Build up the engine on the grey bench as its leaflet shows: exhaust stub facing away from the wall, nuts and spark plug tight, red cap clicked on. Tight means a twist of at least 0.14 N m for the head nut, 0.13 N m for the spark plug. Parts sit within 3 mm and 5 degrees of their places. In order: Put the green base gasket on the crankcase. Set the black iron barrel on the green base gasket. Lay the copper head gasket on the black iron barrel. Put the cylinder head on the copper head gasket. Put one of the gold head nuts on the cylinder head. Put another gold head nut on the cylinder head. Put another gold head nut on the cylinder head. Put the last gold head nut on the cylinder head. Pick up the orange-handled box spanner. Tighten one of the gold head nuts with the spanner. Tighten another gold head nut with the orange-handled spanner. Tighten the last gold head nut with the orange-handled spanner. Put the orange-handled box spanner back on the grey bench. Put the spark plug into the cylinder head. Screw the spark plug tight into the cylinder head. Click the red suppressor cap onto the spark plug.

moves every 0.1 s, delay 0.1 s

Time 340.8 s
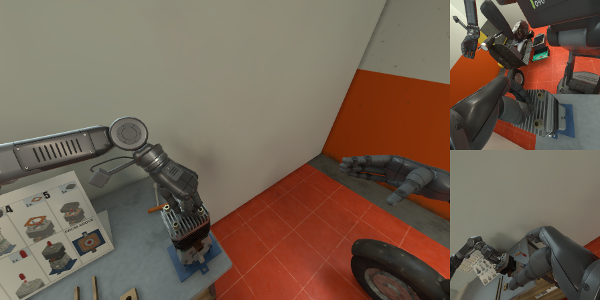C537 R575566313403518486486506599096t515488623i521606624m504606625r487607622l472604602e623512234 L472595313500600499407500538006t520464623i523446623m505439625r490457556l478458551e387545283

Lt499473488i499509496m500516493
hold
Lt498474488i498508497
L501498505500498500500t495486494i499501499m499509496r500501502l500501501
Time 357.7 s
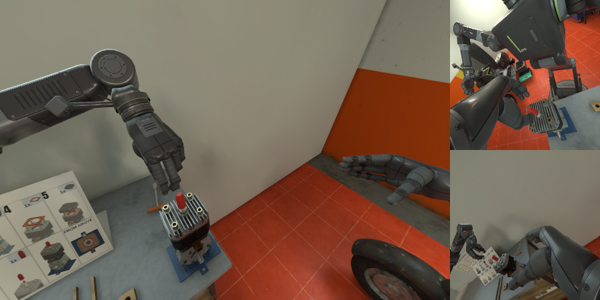C537 R575565312403518485486506599096t515488623i521606624m504606625r487607622l472604602e623512234 L464566311503600495429506570037t515479624i524428626m507428625r490460566l479461560e392537286

L463481486e480495479
L471485488e485497483
L483491493
hold
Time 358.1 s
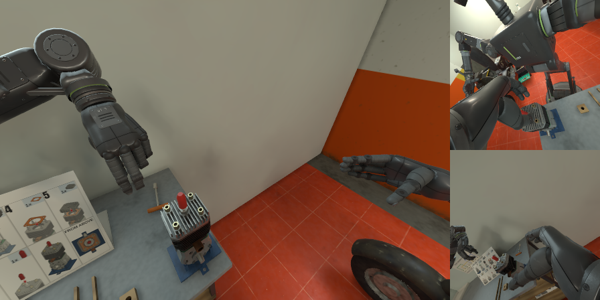C537 R575565312403518486486506599096t515488623i521606624m504606625r487607622l472604602e623512234 L450559306503600495429506570037t515479624i524428626m507428625r490460566l479461560e383534277

hold
hold
hold
hold
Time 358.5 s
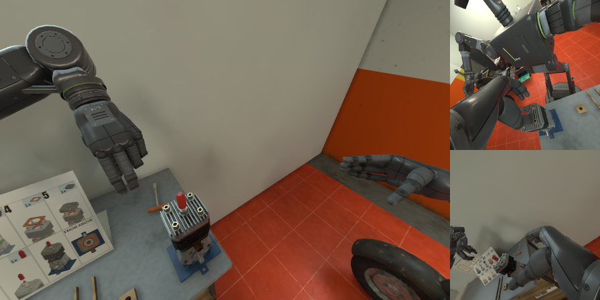C537 R575565312403518485486506599096t515488623i521606624m504606625r487607622l472604602e623512234 L450558306503600495429506570037t515479624i524428626m507428625r490460566l479461560e383534276

L498500501
hold
hold
L499499500
hold
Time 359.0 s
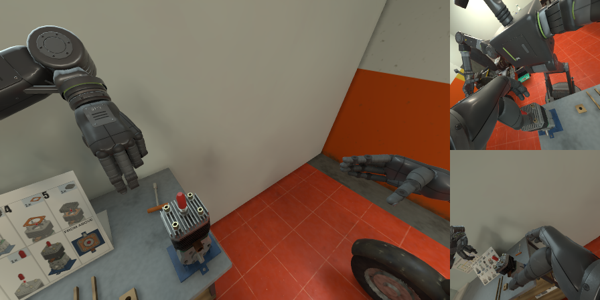C537 R575565312403518485486506599096t515488623i521606624m504606625r487607622l472604602e623512234 L450559306503600495429506570037t515479624i524428626m507428625r490460566l479461560e383534277

hold
hold
hold
hold
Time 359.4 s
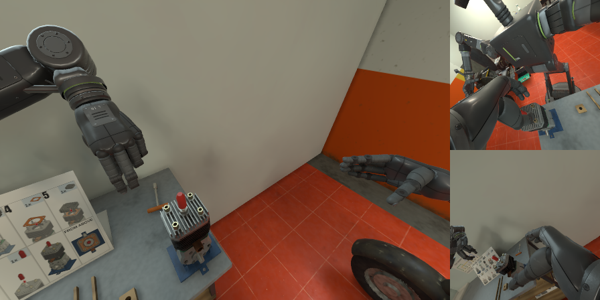C537 R575565312403518485486506599096t515488623i521606624m504606625r487607622l472604602e623512234 L450558306503600495429506570037t515479624i524428626m507428625r490460566l479461560e383534277

hold
hold
hold
hold
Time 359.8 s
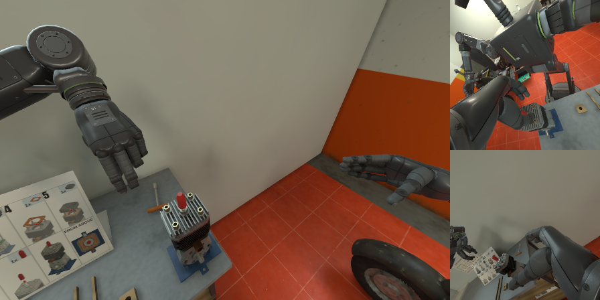C537 R575565312403518485486506599096t515488623i521606624m504606625r487607622l472604602e623512234 L450558306503600495429506570037t515479624i524428626m507428625r490460566l479461560e383534277

done
